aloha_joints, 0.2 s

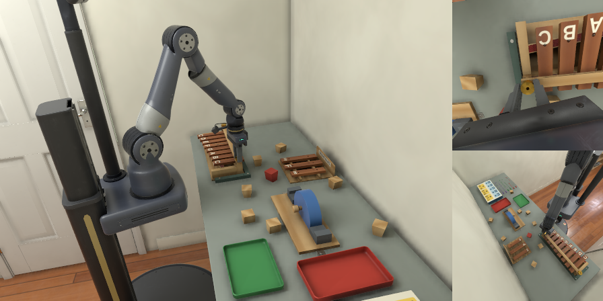R joints -11 37 104 0 40 -166, 437 76 86, -1 -1 -100, 5 100 -1, 27. Torso joints 525. Base. Camera -16 -1039 737, 30 84 -45, 92 -38 -9
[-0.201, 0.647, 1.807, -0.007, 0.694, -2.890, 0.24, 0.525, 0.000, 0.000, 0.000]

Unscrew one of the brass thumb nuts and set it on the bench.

[-0.201, 0.647, 1.804, -0.005, 0.698, -2.691, 0.36, 0.525, 0.000, 0.000, 0.000]
